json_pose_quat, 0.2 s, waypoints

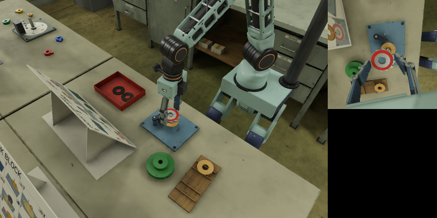R 460 -105 131, 1 0 -100, -99 -16 -1, 77. Base. Camera 933 298 835, -49 -46 -74, -68 73 0
{"arm": {"position": [0.460, -0.105, 0.131], "rotation": [0.004, -0.763, 0.647, -0.005], "gripper": 0.077}, "base": [0.000, 0.000, 0.000]}

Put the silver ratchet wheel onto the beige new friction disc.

{"arm": {"position": [0.438, -0.117, 0.123], "rotation": [0.002, -0.766, 0.643, -0.006], "gripper": 0.070}}
